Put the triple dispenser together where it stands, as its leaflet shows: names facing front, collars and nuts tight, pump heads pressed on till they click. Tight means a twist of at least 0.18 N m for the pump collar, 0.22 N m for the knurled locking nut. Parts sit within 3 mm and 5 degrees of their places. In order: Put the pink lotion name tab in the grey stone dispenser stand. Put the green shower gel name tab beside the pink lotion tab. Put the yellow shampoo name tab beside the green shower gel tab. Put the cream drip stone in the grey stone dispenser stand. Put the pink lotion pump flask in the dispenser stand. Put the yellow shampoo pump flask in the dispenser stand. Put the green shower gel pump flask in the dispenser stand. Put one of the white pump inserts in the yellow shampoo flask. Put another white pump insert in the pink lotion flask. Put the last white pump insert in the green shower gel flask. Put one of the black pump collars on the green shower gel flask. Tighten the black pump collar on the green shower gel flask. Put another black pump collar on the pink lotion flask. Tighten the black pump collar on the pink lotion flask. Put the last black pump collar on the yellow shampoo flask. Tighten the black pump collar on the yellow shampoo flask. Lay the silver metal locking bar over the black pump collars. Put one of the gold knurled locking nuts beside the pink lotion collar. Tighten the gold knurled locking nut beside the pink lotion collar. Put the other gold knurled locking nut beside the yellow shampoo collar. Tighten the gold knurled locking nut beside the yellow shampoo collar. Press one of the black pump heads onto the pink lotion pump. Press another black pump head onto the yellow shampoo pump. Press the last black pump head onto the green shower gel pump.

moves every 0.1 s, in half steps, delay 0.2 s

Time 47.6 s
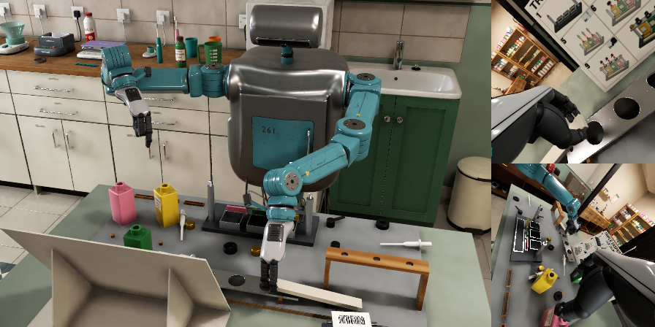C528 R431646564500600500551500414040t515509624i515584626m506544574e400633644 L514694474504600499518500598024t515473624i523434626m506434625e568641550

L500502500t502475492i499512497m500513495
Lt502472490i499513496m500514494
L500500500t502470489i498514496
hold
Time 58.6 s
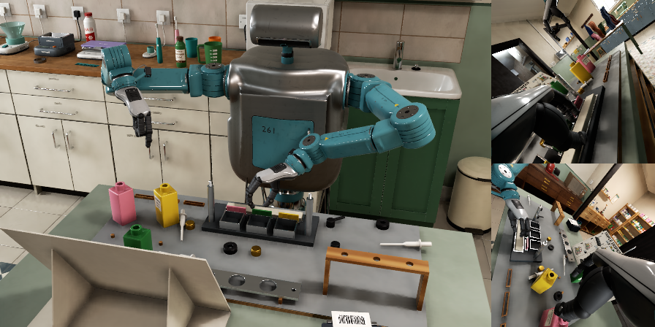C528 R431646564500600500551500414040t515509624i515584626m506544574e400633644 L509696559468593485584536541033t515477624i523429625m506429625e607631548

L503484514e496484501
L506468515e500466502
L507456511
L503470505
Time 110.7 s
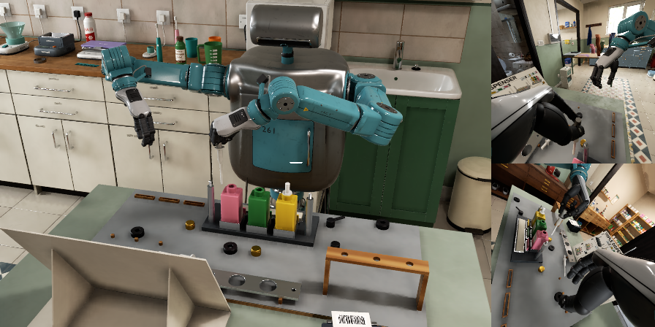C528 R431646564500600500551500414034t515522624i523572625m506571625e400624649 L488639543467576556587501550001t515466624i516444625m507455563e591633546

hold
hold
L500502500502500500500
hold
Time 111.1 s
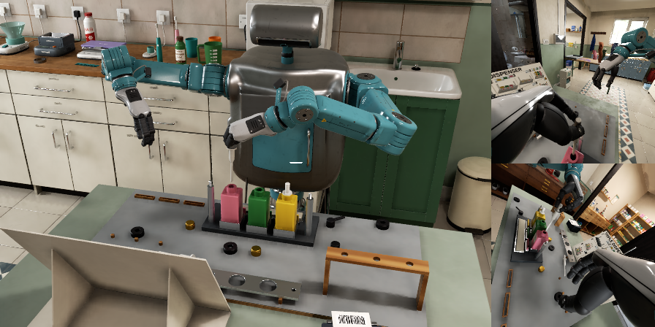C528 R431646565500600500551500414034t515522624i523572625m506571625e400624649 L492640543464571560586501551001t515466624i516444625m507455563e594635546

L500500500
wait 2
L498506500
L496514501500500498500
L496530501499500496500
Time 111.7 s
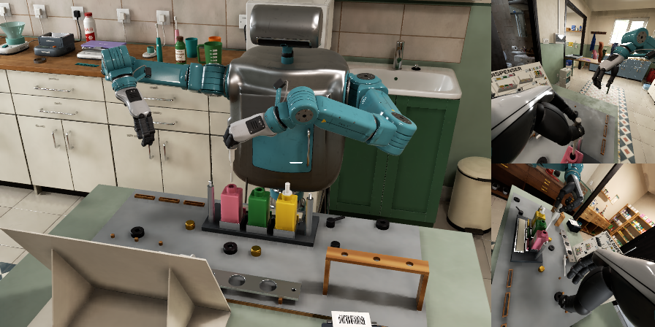C528 R431646565500600500551500414034t515522624i523572625m506571625e400624649 L492640543464571561586500551001t515466624i516444625m507455563e594635546

L496546501
L498560499
L500566498
L502558500
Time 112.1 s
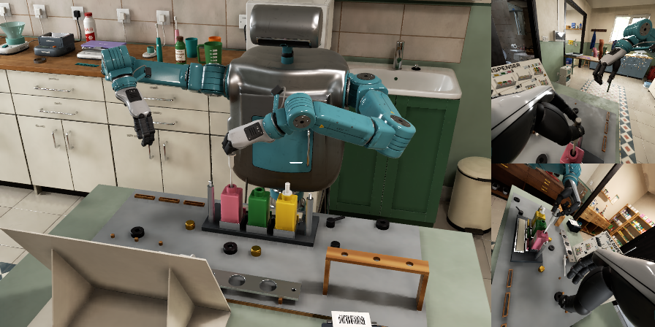C528 R431646565500600500551500414034t515522624i523572625m506571625e400624649 L491648543465571560586499551001t515466624i516444625m507455563e594640546

L500546500
L500540500
L500536500
L500532500e504510501
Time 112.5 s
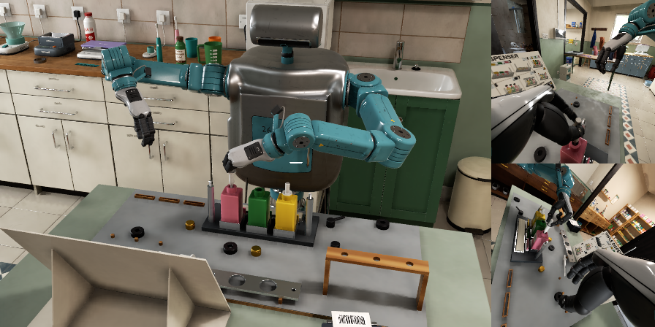C528 R431646565500600500551500414034t515522624i523572625m506571625e400624649 L491659543465571561586499551001t515466624i516444625m507455563e596647547

L500532502
L500524500
L500516500
hold
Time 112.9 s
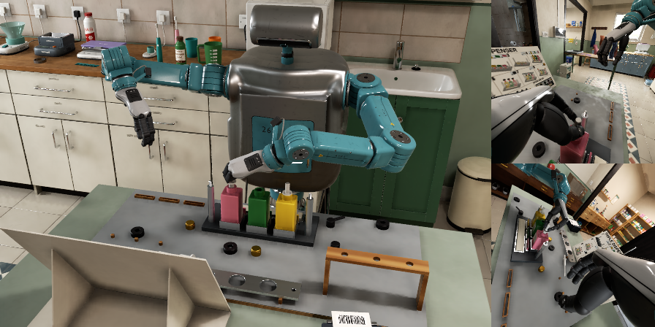C528 R431646565500600500551500414034t515522624i523572625m506571625e400624649 L491667543465571561586499551001t515466624i516444625m507455563e597649547

L500502500
hold
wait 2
Rt500499501i500501501
Rt500492502i499510502m499492496
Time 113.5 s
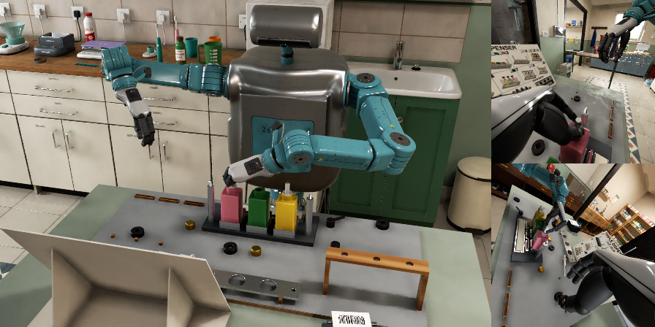C528 R431646565500600500551500414034t515522624i524572625m506571625e400624649 L491668543465571560586499551001t515466624i516444625m507455563e597650548

Rt500480502i496522502m499476477
Rt500473500i495527499m499476462
Rt500474497i494522496m502486462
Ri495512497m501496477
Rm500498490
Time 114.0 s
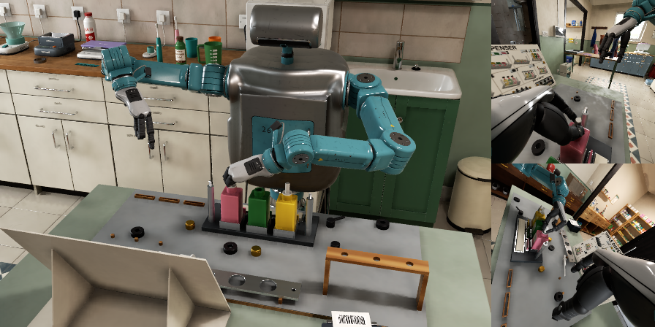C528 R431646565500600500551500414063t515495625i518600626m506545587e400624649 L491668543465571560586499551001t515466624i516444625m507455563e597650548

Rm500499494
hold
R503504495500502500500t501505501i500496501 Lt501494498i501506498
R507512486500508500500t501511501i500490501 L500502500t500501500i500501500
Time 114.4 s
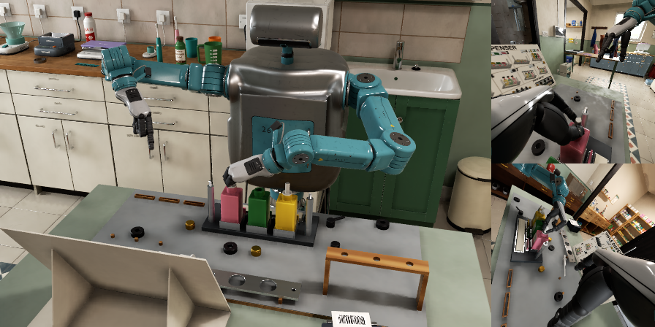C528 R431646565500600500551500414071t515488623i515604624m506543575e400624649 L491668543465571560586499551001t515466624i516444625m507455563e597650548

R515526469500516500500t500513501i500488500e503490487 Li500499500
R525544452500524500500t500513500 L500502500t500501500i500498500
R533556434500532502500t500512500i500492499 L500498500t500502500i500498500
R542570421500538502500t500513500i500488500 L500492500t500503500i499497500
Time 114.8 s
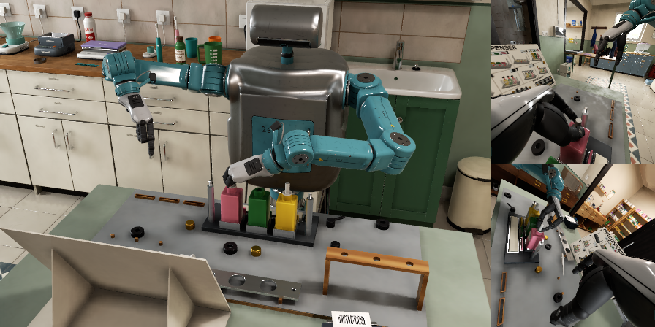C528 R435652558500600500541500409050t515502624i515590625m506543575e401623645 L491668543465571560586499551004t515468624i516443626m507455563e597650548

R546574414498542500500t500513500i500487500 L500480500t500505500i499493500m500502503
R546576412498544500500t500511500i500488500 L500468500t500502500m500503505
R546576412498544500500t500509500i500489500 L504458499500500498500m500501507
R546576412498544500500t500508500i500496500 L514452497498500499500
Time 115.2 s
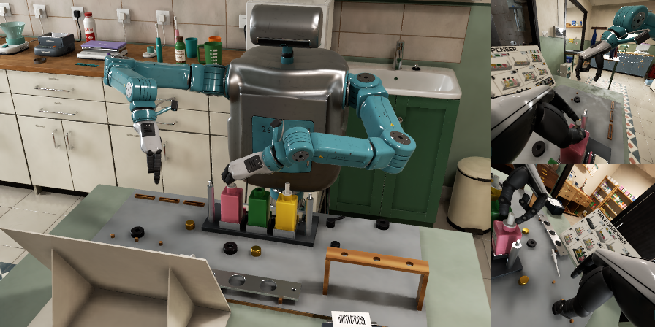C528 R444667541500600501513501401028t515517624i515576625m506543575e404621628 L491664543465571560586499551010t515472624i515437626m507457566e596648547

R545576410499544502500t500502500i500496500e559504390 L533456493493500498500m500500503
R545576410499544502500t500503500 L559464489488500495500m499500502
R545570416498542500500t500506499i500492499m500500499 L583474485485500489500m499500502
R539564426498538500500t500501500i500499500m501500500 L601482482481502488500m500500502e577472511
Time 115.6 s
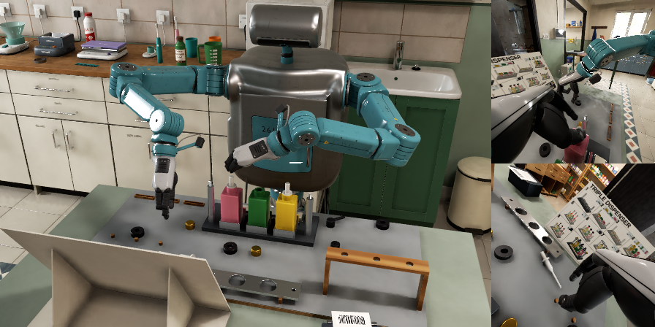C528 R454683522500600501480501402019t515523624i516570625m506543574e417622605 L498655542467575557586499552010t515472624i515435626m507457571e601642547

R530550441497530503500t501508498i501492498m500500499 L611486482478502487500m500500502
R521532462497520503500t500499500i500502500m500500501 L617486480478502487500m500499502
R509516479498512500500 L617486480478500487500
Ri499504501 L615488481478500485500
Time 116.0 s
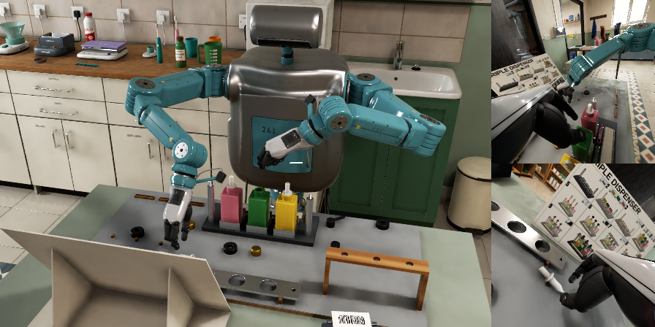C528 R461694509499600501459500409010t516529623i516564624m506543574e430629591 L522652537474586544586500551011t515472624i515435626m506457573e619637551

R501502498 L614488479478502485500e574480541
L616488478478502485500
L617488480478500485500
L615490481478502487500
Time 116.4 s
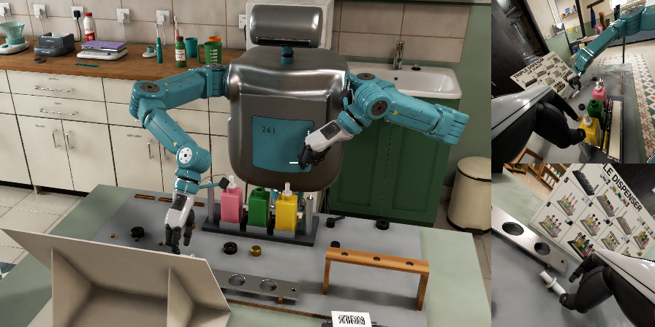C528 R461695508500600501457500410015t515526624i515568625m506543575e431629590 L547650532483594528586500552011t515472624i515435626m506457574e636634560

L614490479478502487500
L615490481478500485500
L609490482480500487500
L595490484482500488500
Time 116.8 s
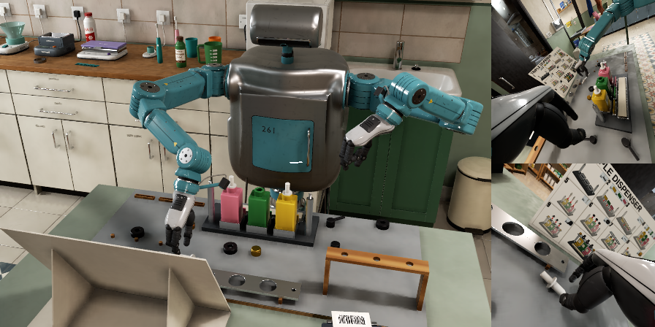C528 R461695508500600500457500410015t515526624i515568625m506543575e431629590 L573648528492599512586500551011t515472624i515435626m506457574e649633571

L573494486485500489500
L547496490490500492500
L526498495
L510498498
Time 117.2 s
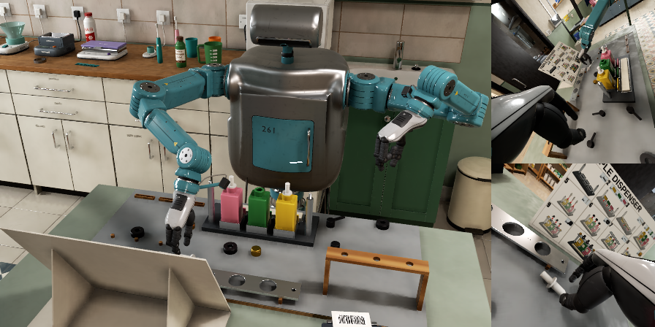C528 R461695508500600500457500410015t515526624i515568625m506543575e431629590 L589646525499600501586500551011t515472624i515435626m506457574e655632579

L502500500
hold
L500500500
R500504500
R500510500
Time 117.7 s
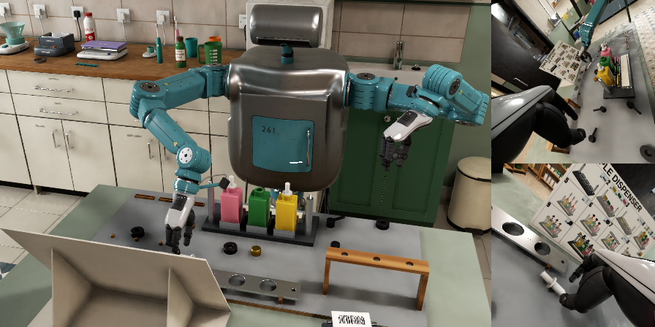C528 R461695508500600500457500410015t515526624i515568625m506543575e431629590 L590646524500600501586500551011t515472624i515435626m506457574e655632580

R500520498
R500530498
R500530500
R500524500
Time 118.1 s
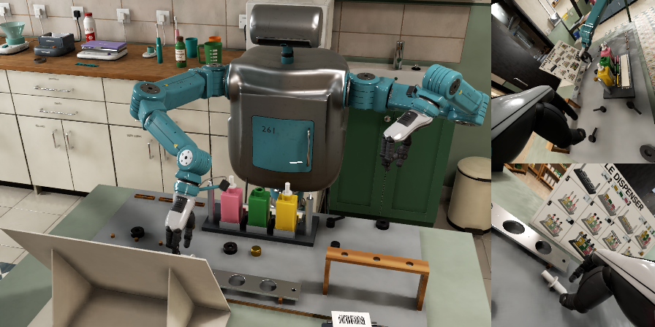C528 R461698508500600500457500410015t515526624i515568625m506543575e432632589 L591646524500600501586500551011t515472624i515435626m506457574e655632580

R498514499
hold
hold
hold
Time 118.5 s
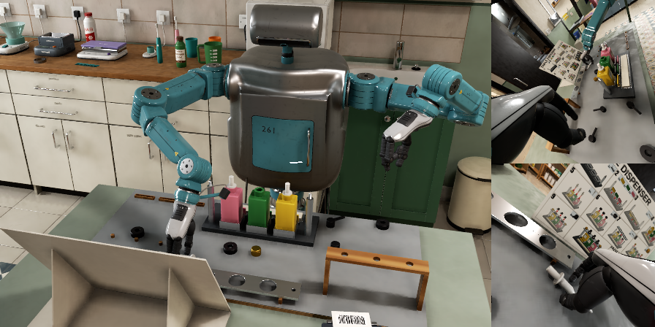C528 R461702508500600500457500409015t515526624i515568625m506543575e432634589 L590646524500600501586500551011t515472624i515435626m506457574e655632580

R500502500t500504500i500496500
hold
Rt500504500i500496500
Rt500503500i500495500
Rt500503500i500495500
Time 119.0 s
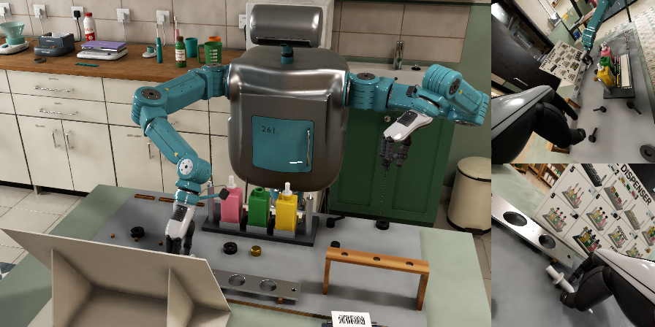C528 R461702507500600500457500410010t515529624i515565625m506543575e432634589 L590646524500600501586500551011t515472624i515435626m506457574e655632580

Rt500503500i501494500
Rt500503501i501493500
Rt500503500i501493499
R500502502500500500500t499504500
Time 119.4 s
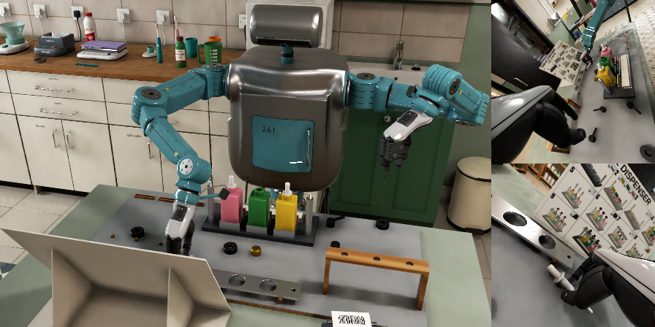C528 R461702507500600500457500410005t516533624i516561626m506543575e432634589 L590646524500600501586500551011t515472624i515435626m506457574e655632580

Rt500503499i501495499m500500499
R498496500t500507497i501491497m500500498
R492488502t501511496i502487495m500500497
R477478506t501513496i502487495m500500497
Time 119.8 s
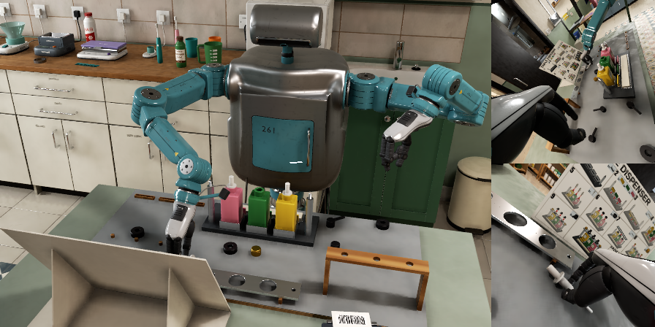C528 R461702508499600500457500410003t515534624i516559626m506543574e432633589 L591646524500600501586500551011t515472624i515435626m506457574e655632580

R462476512m500500497e472482522
R452486514i502489496m500500497e469484524 Le501494506
R448500513500498500500t502512496m500500497e470496526
R457514511e476508521
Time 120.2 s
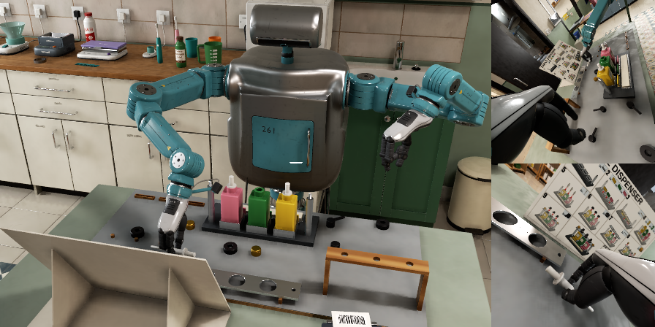C528 R453698510499600500457500410002t515534624i516557625m506544570e427631593 L590646524500600501586500551011t515472624i515435626m506457574e655632580

R471524509m500500497e486510512
R485520504
R496508501m500500497
R500504500
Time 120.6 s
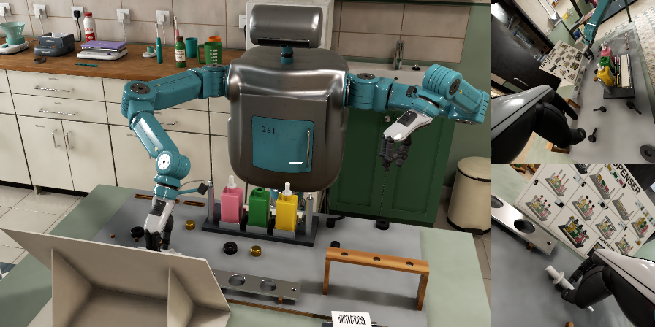C528 R447702511500600500458500409002t516534624i517558625m506544567e423632596 L590646524500600501586500551011t515472624i515435626m506457574e655631580

R500502500m500500497
hold
hold
Rm500501499
hold
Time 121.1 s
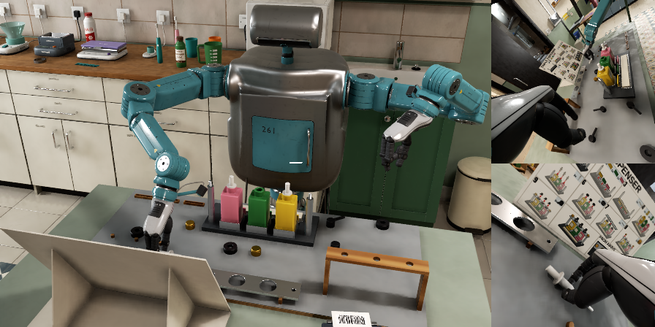C528 R447702512499600500458500409002t516534624i517558625m506544563e423632596 L590646524500600501586500551011t515472624i515435626m506457574e655631580

hold
R500502500t501506498i501494498
Rt500499500i500499500m500499500
Ri500501500
Rt500499500i500502500
R500496500t500499500i499503500
R502488500t500498500i499503500
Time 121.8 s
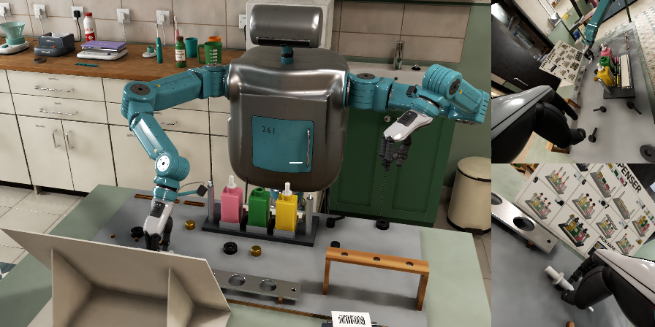C528 R447702512499600500458500409005t515532624i517558625m507544563e423632596 L590646524500600501586500551011t515472624i515435626m506457574e655631580

R505476497504500507500t500493500i499509500m500501504
R513468493508500515500t500495500m500500504
R529468484513500528500m500499508
R540476479519500541500t500499500m500500505
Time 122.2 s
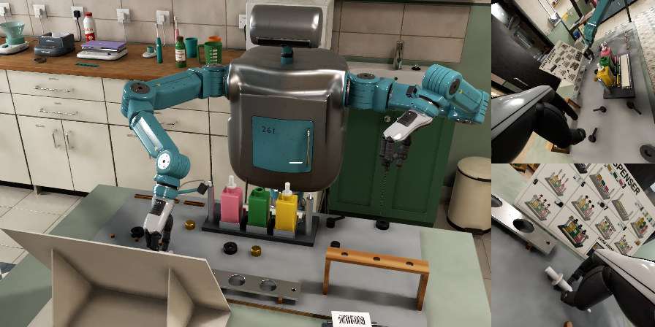C528 R447699511496600502458500409012t515527624i516565625m507544565e425630594 L590646524500600501586500551011t515472624i515435626m506457574e655631580

R546484478520500546500m500500503
R544492478520502545500m500500502
R533498485515502533500m500500502
R520500491509500520500m500500502
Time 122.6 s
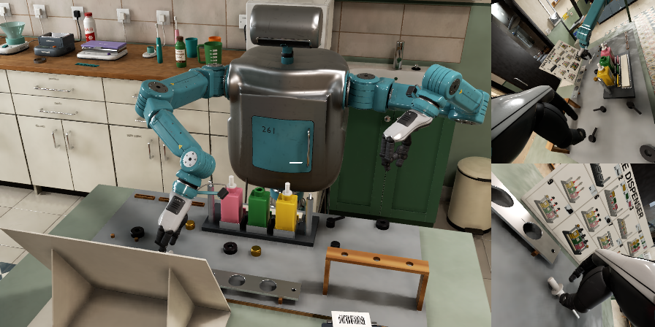C528 R455694508468594515458500409016t515526624i516569626m507543570e445628582 L591646524500600501586500551011t515472624i515435626m506457574e655631580

R507500496504500509500m500500502
Rm500500502
hold
hold
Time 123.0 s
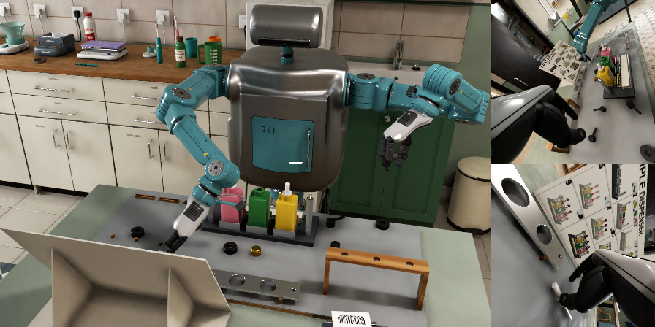C528 R458694506456587521457500410016t515526624i516569626m507543573e453630579 L590646524500600501586500551011t515472624i515435626m506457574e655631580

R500500500
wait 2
R500506500500498502500t500502500i500497500e504496499
R499516502t501509498i501491498m500500499
R497526503500498500500t500503499i500497499m499500500
R495532503t500498500i499501500
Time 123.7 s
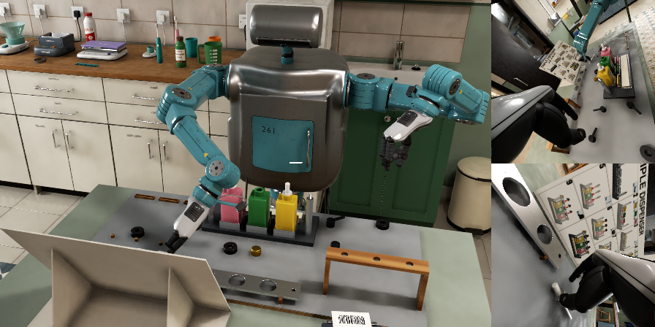C528 R458695506455587521458500409014t515527624i516567625m507543574e453630579 L591646524500600501586500551011t515472624i515435626m506457574e655631580

R495528503500498500500i499504501
R497520503t500497501
hold
hold
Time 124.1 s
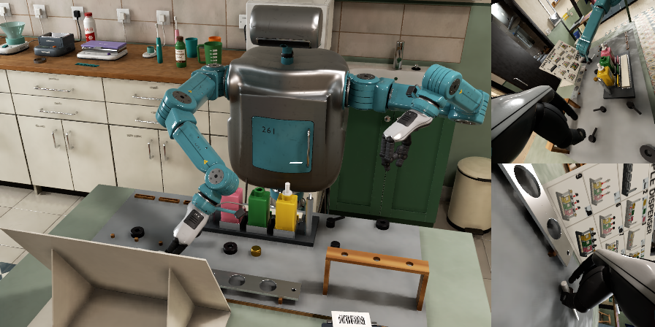C528 R457701507455587520459500409013t515527624i515566625m506543574e452633579 L590646524500600501586500551011t515472624i515435626m506457574e655631580

hold
R500502500t500505500i500496500
hold
R500502500t500505500i500495500
Rt500504500i500495500
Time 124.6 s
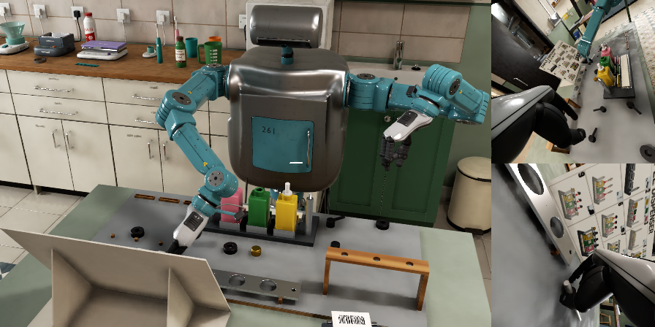C528 R457702507455587520459500409010t515529624i515565625m506543574e452633579 L590646524500600501586500551011t515472624i515435626m506457574e655631580

Rt499504500i500495500
Rt500504500i501495500
Rt500504500i501495500
Rt500502499i500497499
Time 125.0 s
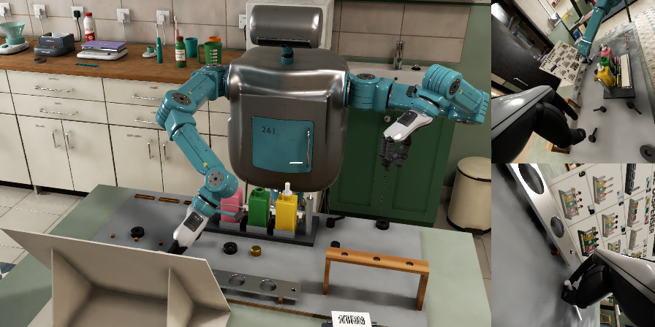C528 R457702507455587520459500409003t515534624i516559626m506543574e452633579 L590646524500600501586500551011t515472624i515435626m506457574e655631580

Rt501506498i501493497m501500498
Rt501511496i501489495m501500497
R500494500i502490496m500500497
R502482501500498498500t501512497i502490497m500500497
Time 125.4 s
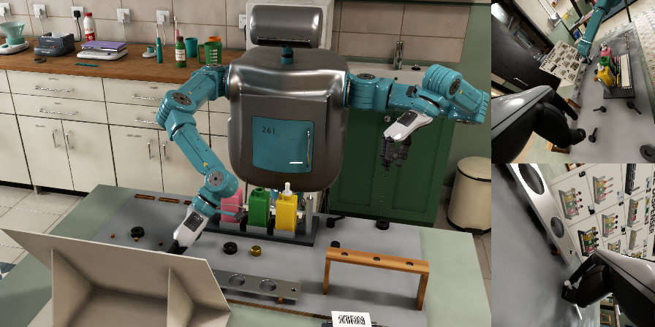C528 R457702507455587520459500409001t515534624i516557625m506543573e452633579 L590646524500600501586500551011t515472624i515435626m506457574e655631580

R507458504498492490500m500500497
R511432510495488481500t501511497m500500497e451448525
R517408516492480467500i501489496m500500497e428434541
R526392522489474457500
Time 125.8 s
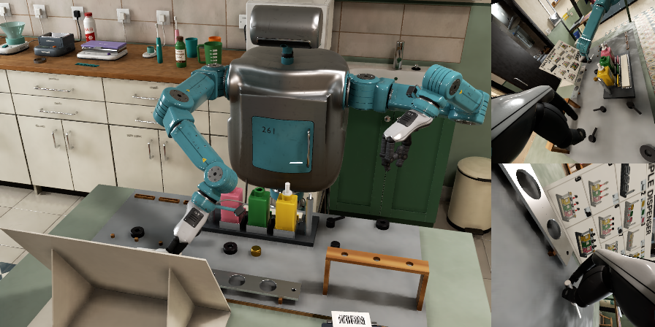C528 R458696508459589517463500407000t515536624i517557625m506543569e446627582 L591646524500600501586500551011t515472624i515435626m506457574e655631580

R531384525490470451500m500500497
R531382525490466447500
R531380523492466446500e438480557
R530382521496468445500m500501498e453488549
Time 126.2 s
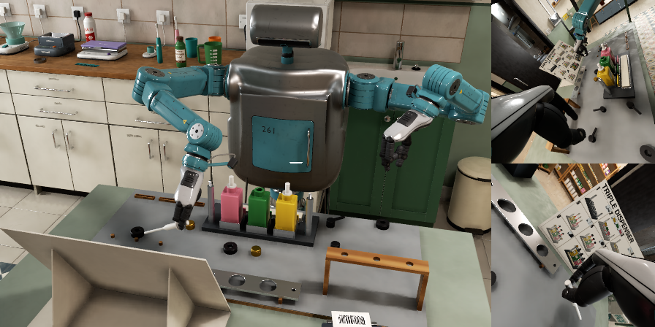C528 R465673512486599504483502402000t515536624i516557625m506544566e428617594 L590646524500600501586500551011t515472624i515435626m506457574e655631580

R537390524500466444500e469502531
R544406528504466443500e479516516
R558430535506466445500e487524505
R575458543511466446500e493530498
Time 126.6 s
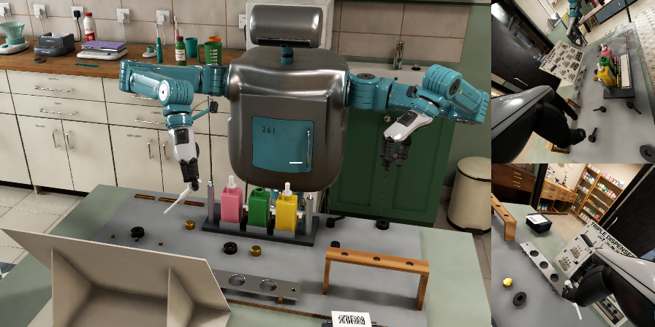C528 R474648517525597504509502400000t515536624i516557625m506545564e421616602 L591646524500600501586500551011t515472624i515435626m506457574e655631580

R589482549515466447500e498544490
R599498555516466448500e502556485
R594506554517470452500e506558482
R584506545516474459500e512552481
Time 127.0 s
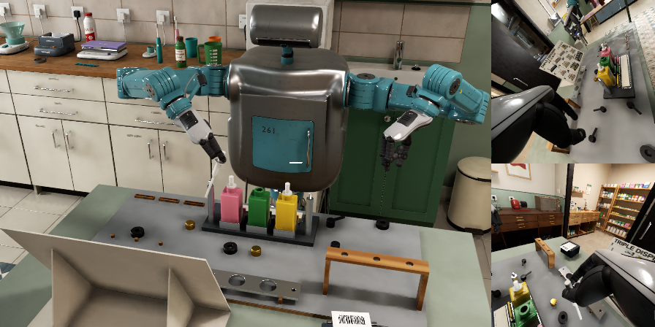C528 R492640528557579522534502406000t515536624i516557625m506545563e420625600 L591646524500600501586500551011t515472624i515435626m506457574e655631580

R562508532513480470500
R538504519510488481500
R517502510
R505500503501498498500
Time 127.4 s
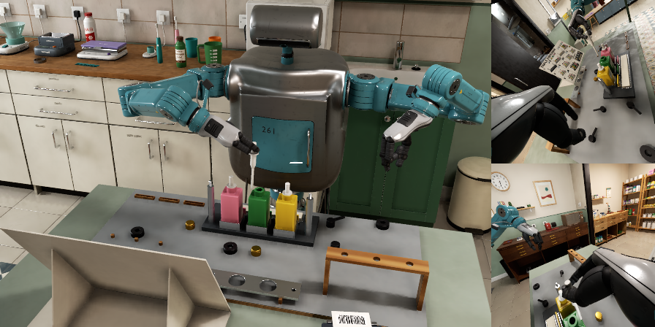C528 R508640538570560540550500413000t515536624i516557625m506545563e422633597 L591646524500600501586500551011t515472624i515435626m506457574e655631580

hold
hold
hold
R500506500
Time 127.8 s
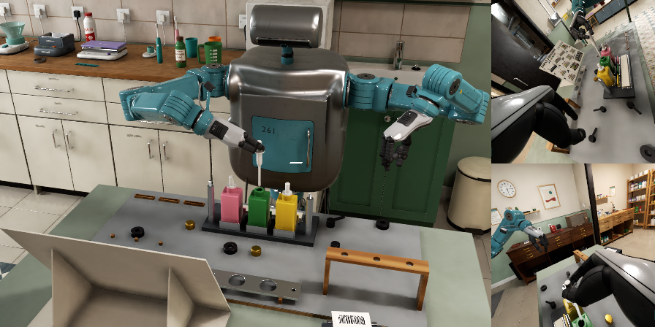C528 R509640539570558542551500414000t515536624i516557625m506545563e423634597 L590646524500600501586500551011t515472624i515435626m506457574e655631580

R502514501502500501500
R503530503
R503548503502500501500
R500560502
R500564500
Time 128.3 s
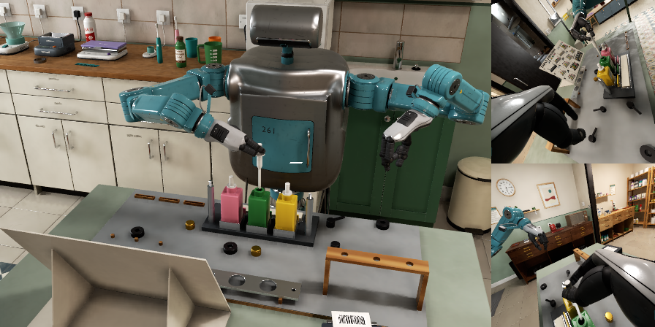C528 R509645539570558543551501414000t515536624i516557625m507545563e422637597 L591646524500600501586500551011t515472624i515435626m506457574e655631580

R500558500e497524505
R500548500
R500542500
R500536500
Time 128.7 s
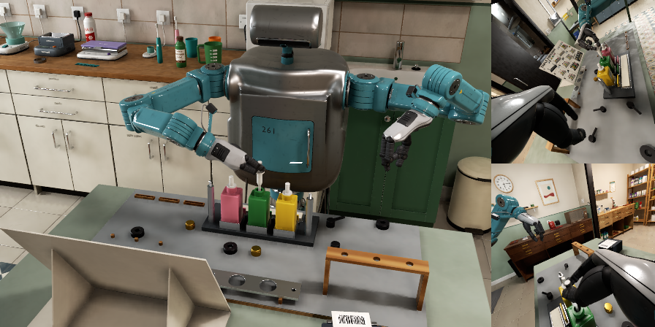C528 R509657539570557543551502414000t515536624i516557625m506545563e422643598 L590646524500600501586500551011t515472624i515435626m506457574e655631580

R500534500
R500532500500500502500
R500524500
R500516500
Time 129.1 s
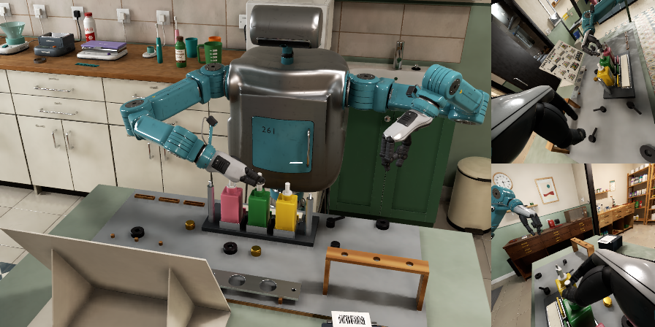C528 R509665539570557543551502414000t515536624i516557625m506545563e422647598 L591646524500600501586500551011t515472624i515435626m506457574e655631580

hold
hold
hold
hold
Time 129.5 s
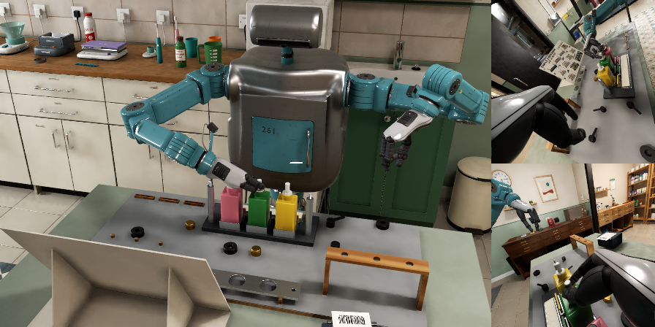C528 R509668539569558543551502414001t515535624i516557625m506545563e422648599 L590646524500600501586500551011t515472624i515435626m506457574e655631580

hold
R500502500t501505498i501495498
Rt501500500i500499500
Rt500499500i500501500
Rt500499500i500502500
R500496502t500498500i500502500
R500488502t500497500i500503500
R500472500t500495500i499505500m500500502
R500460498t500497500m500497504
R500454498m500499507e499472496
